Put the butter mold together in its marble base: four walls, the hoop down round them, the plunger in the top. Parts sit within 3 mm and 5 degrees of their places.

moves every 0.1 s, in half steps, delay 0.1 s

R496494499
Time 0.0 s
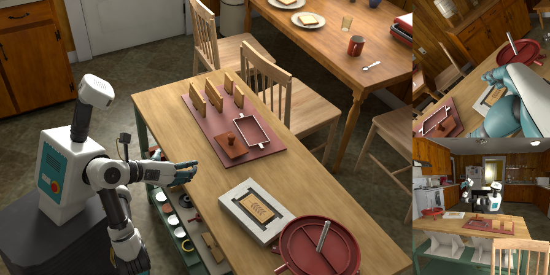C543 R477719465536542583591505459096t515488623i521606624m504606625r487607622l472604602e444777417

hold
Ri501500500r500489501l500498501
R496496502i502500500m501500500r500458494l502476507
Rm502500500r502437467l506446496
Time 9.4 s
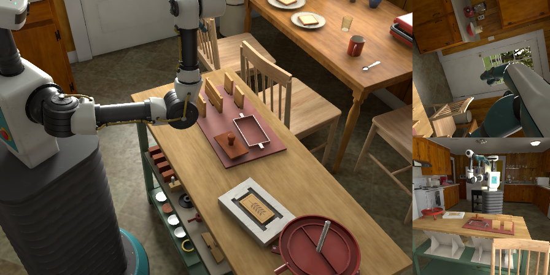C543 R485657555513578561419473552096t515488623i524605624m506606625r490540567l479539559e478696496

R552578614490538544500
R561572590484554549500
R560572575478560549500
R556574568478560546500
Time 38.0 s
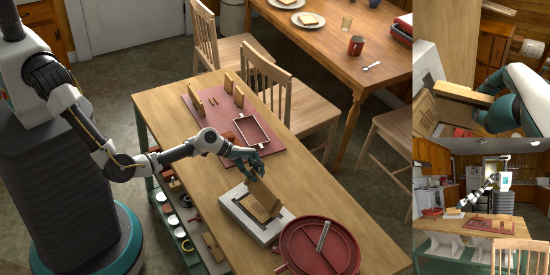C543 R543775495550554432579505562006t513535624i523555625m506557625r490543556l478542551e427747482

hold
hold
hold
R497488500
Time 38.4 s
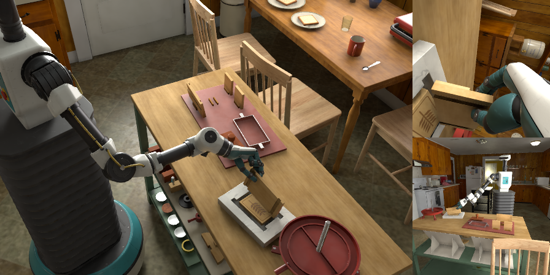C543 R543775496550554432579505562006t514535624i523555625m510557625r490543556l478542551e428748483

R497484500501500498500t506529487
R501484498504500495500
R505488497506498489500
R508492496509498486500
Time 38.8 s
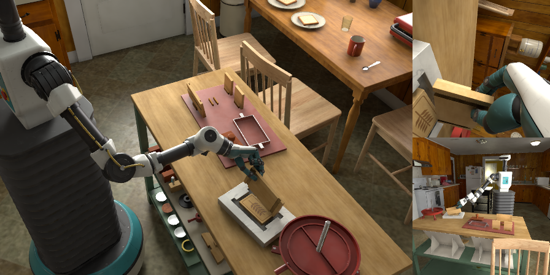C543 R544773496551555433579502562006t515535624i523555625m510557625r490543556l478542551e428747482

R508498496509498486500
R504498498506498489500t506530487m495483491
hold
hold
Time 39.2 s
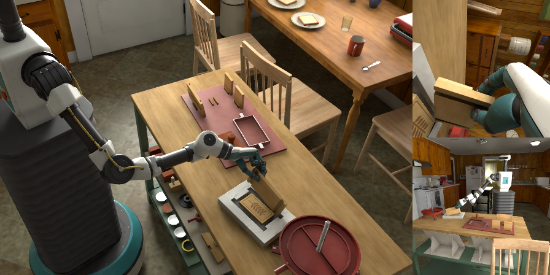C543 R546773495556553437578493563006t515535624i524555625m510557625r490543556l478542551e427746480

hold
R493506499500498497500
R491516495501498496500
R492522494504498495500
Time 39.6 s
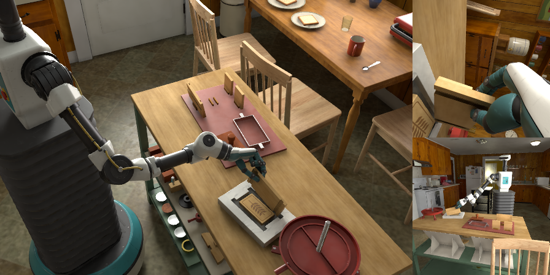C543 R545774495557553437577492563006t515535624i524555625m510556625r490543556l478542551e426746479

R497518497504498495500t506530486i497487494m495483490
R498514499
R498510499501500498500
hold
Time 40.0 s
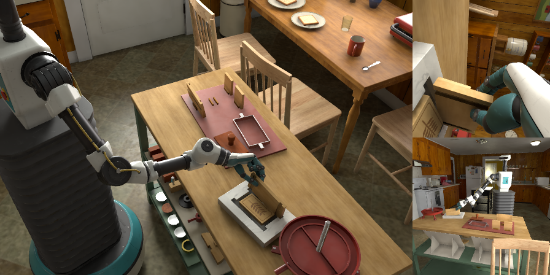C543 R545778494559553439576489564006t515535624i523556625m508556625r490543556l478542551e425747479

hold
R500498500
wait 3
R500498500498500499500
R501500498494498498500
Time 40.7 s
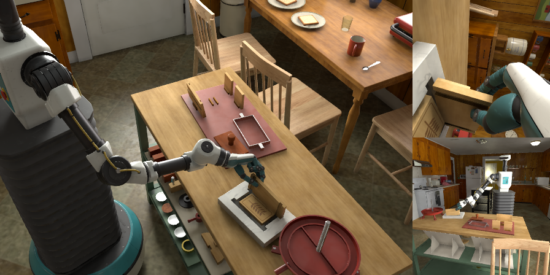C543 R545779494559553439576489564006t515535624i523556625m508556625r490543556l478542551e424748479

R501504498
R500506503
R497508503
R496508505
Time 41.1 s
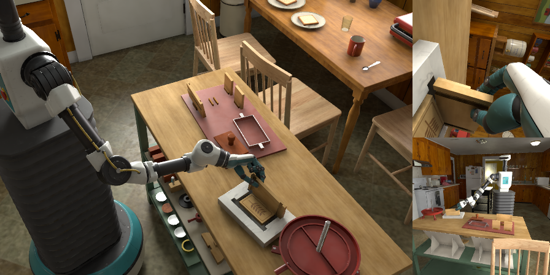C543 R545780494560551438576490565006t515535624i523556625m508556625r490543556l478542551e424748480

R496508505t508530487m497482490
R496510505
R496508505
R496506505m501484491
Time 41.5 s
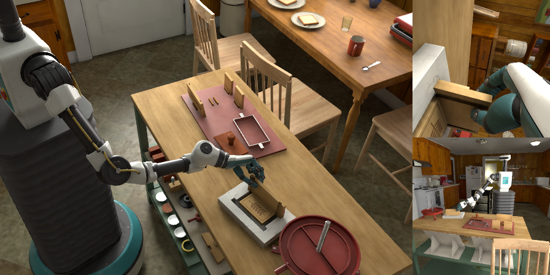C543 R544782495560550438576490565006t515535624i523555625m504556625r490543556l478542551e424749481

R497504503
Ri498488495m503486492
hold
hold
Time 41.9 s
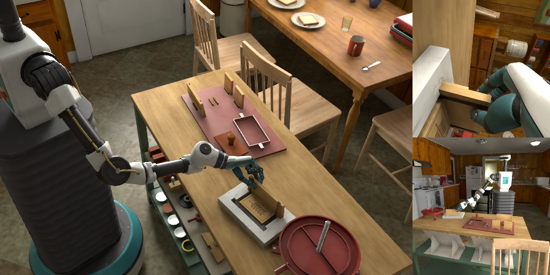C543 R544783495560550438576490565006t515534624i523555625m503556625r490543556l478542551e423750482

Rt506530486m497483490
Rt503516494i499493497m497490495
R499498502t501500500i501500500m501500500
Rt501498500i500502500m502502500
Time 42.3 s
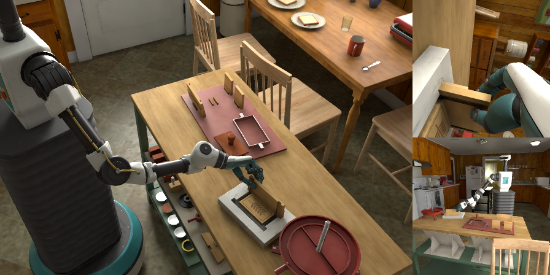C543 R544783495560551438576490565006t515534624i523555625m506556625r490543556l478542551e423750482

Rt501497500i500504500m501504500
R499496502t500491500i499511500m500511500r500499502l500499501
Rt500487500i500515500m499516500r500498505l501497503
R499482502t499491500m498511500r500499504l500499503
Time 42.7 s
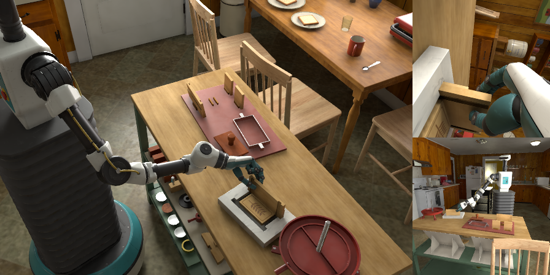C543 R544783495560551438576490565017t516529624i523561625m509562625r490543556l478542551e423750482

R497460500i501506500r500498506l500500504
R497438500r500499505l501499505
R497422500r500499505l501500503
R499420502t500501500r500500502l500500502
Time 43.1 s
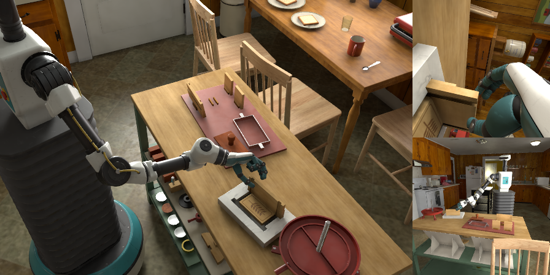C543 R544777495560551438576490565037t515520624i523573625m507573625r490540563l478540556e424748479

R499432502r500500501l500500502
R499456502
R499478502
hold
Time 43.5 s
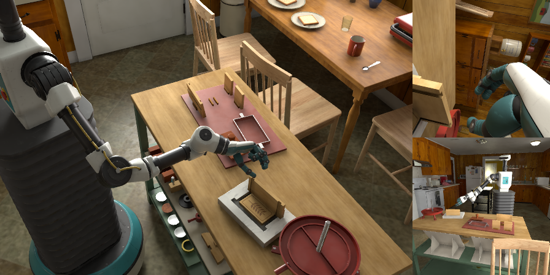C543 R544764495560551438576490565036t515521624i524573625m507573625r490540566l478540559e426742473

hold
B499501501
R496496502 B492506508
B481514520
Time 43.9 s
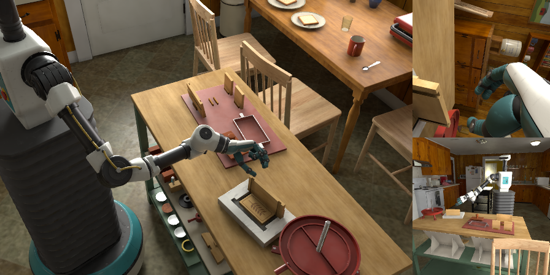C543 R544764496560551438575490565036t515521624i524573625m507573625r490540566l478540559e426742473

B471520530
B468522532
B474518526
B486510514
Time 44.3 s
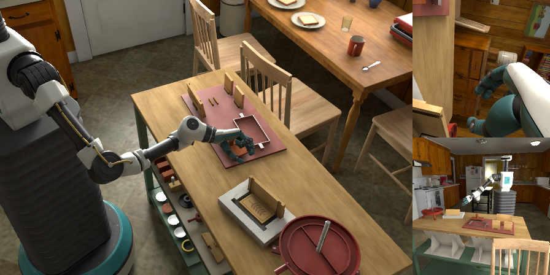C543 R532762511565550443570489571036t515521624i524573625m507573625r490540566l478540559e419741477

hold
hold
hold
hold
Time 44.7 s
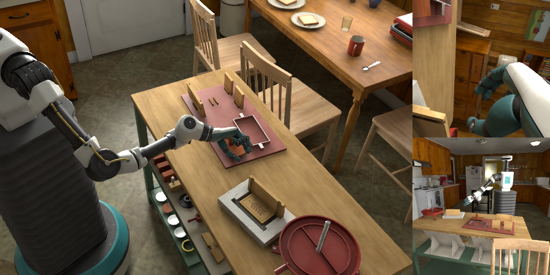C543 R532765513565551444569490572036t515521624i524573625m507573625r490540566l478540559e416742480

hold
hold
hold
hold
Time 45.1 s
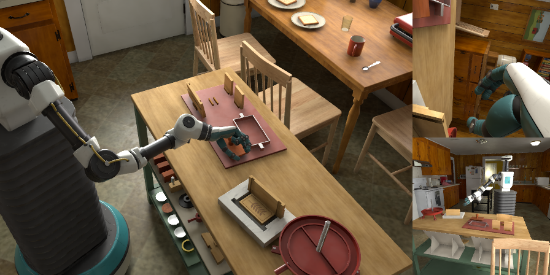C543 R530763513566551444569490572036t515521624i524573625m507573625r490540566l478540559e416742479

hold
hold
R490498522502502501500
R479498545506504502500
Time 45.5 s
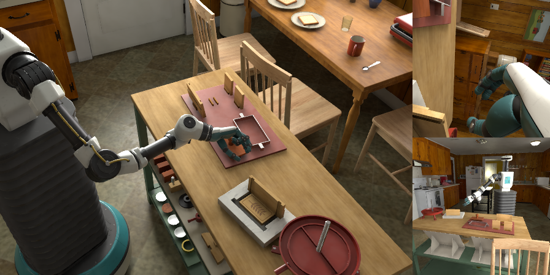C543 R531764513566551444569490572036t515521624i524573625m507573625r490540566l478540559e416742479

R469500570509504505500
R465502585511506506500
R460504597514508509500
R457502601515508507500
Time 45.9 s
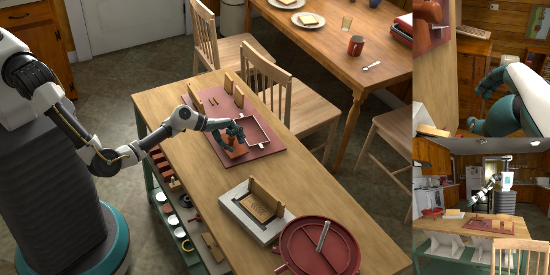C543 R525765528562557446572488568036t515521624i524573625m507573625r490540566l478540559e414749490

R455502603515508507500
R456502606515508507500
R457504604514508509500
R455504603514508509500
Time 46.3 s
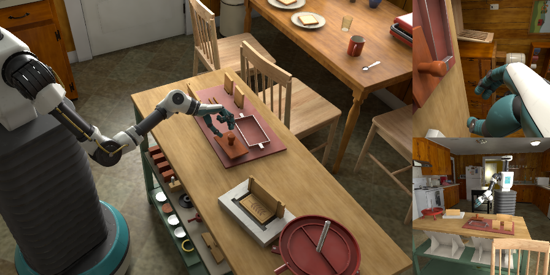C543 R516766549555566449576484563036t515521624i524573625m507573625r490540566l478540559e410757511

R457504601515508507500
R457504601515508507500
R455504603515508507500
R455502600515508507500
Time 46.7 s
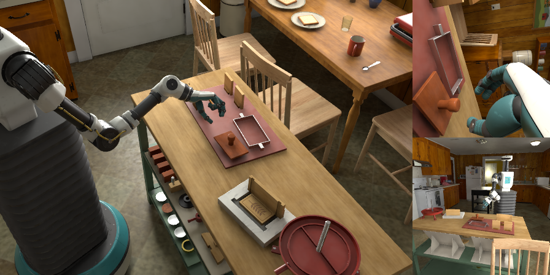C543 R507768570549573453581483556036t515521624i524573625m507573625r490540566l478540559e404759532

R455502603516508505500
R455502603516508505500
R455504603518508507500
R455504600518506507500
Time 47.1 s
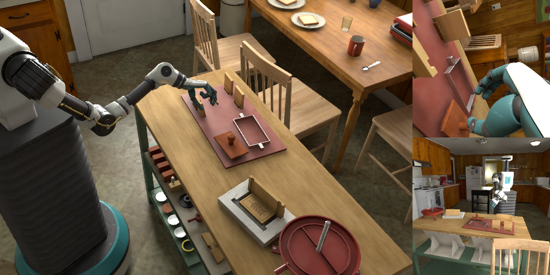C543 R498770591543580458585481550036t515521624i524573625m507573625r490540566l478540559e399756549

R457504601518506507500
R457504601518506507500
R460506594516506505500
R462510582513506503500
